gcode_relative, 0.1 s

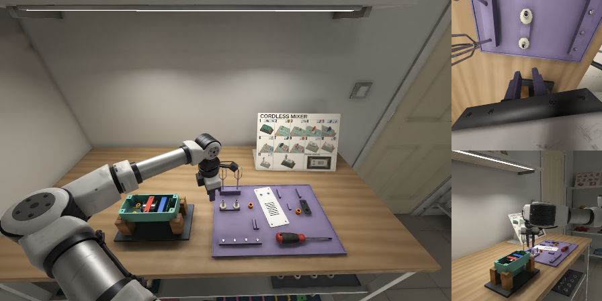R 674 -67 114, -1 1 -100, -99 -12 0, 23. Base. Camera 255 -21 637, 78 -19 -60, -24 -97 0

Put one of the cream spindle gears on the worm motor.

G91 G1 X0.3 Y-12.3 Z-7.6 A0.1 B0.0 C-5.2 S22.5
